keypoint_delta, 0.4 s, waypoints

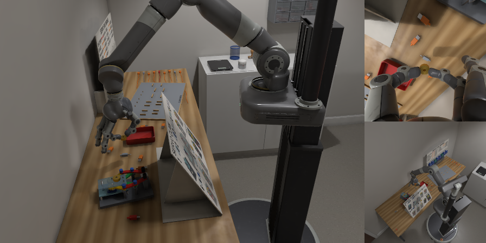R -264 652 1033, 2 100 1, -81 2 -58, 16, tips 0 -22 158, 30 95 176, 0 17 161, -30 96 176. Base. Camera 1611, -2 50 87, 100 4 0

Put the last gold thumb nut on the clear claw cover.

R486492397476500502521500503t500508496i500500500m500487493r500500500
